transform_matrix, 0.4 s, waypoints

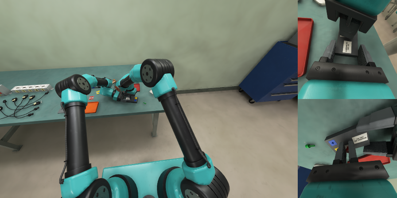R 660 77 43, 3 -1 -100, 43 90 0, 11. L 668 129 26, -21 -90 -37, -97 23 1, 59. Camera 48 -9 698, 65 -7 -75, -11 -99 0
right matrix: -0.902 0.430 0.026 0.660 0.430 0.903 -0.014 0.077 -0.029 -0.002 -1.000 0.043; gripper: 0.011
left matrix: -0.076 -0.974 -0.213 0.668 -0.362 0.226 -0.904 0.129 0.929 0.008 -0.370 0.026; gripper: 0.059

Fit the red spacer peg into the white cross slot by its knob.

right matrix: -0.902 0.430 0.026 0.660 0.430 0.903 -0.014 0.077 -0.029 -0.001 -1.000 0.033; gripper: 0.002
left matrix: -0.075 -0.974 -0.215 0.668 -0.363 0.227 -0.904 0.129 0.929 0.010 -0.370 0.026; gripper: 0.045
